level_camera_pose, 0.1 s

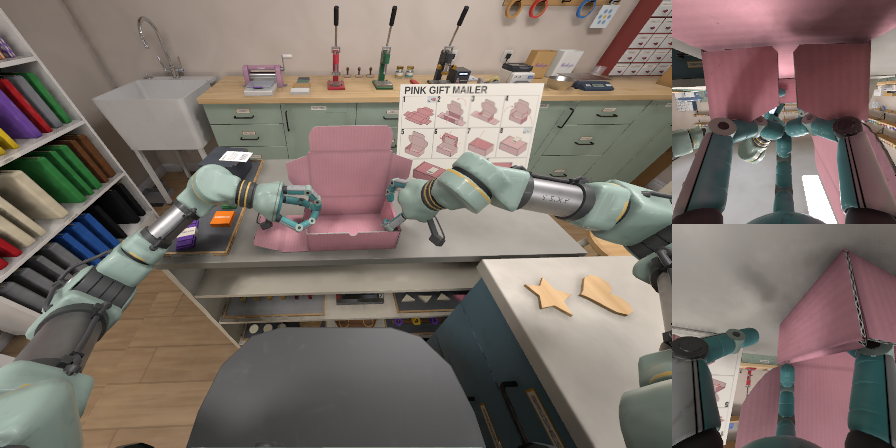R 153 378 433, -23 76 61, -96 -29 -1, 56, tips 0 -39 141, 38 18 142, -21 17 139. L -39 358 401, 95 32 4, -18 44 88, 4, tips 0 10 132, 7 -6 131, -9 -6 133. Base. Head 0 45. Camera 1295, 0 71 71, 100 0 0
R538595358477576561404471499056t500500500i500500500m500500500 L490589350595532504482544588004t500500500i500500500m500500500 B500500500 E500500

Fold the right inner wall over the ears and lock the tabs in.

R539596358477577559404472499041i494494497m502497499 L491593350595531503483545588014t500505502i512504504
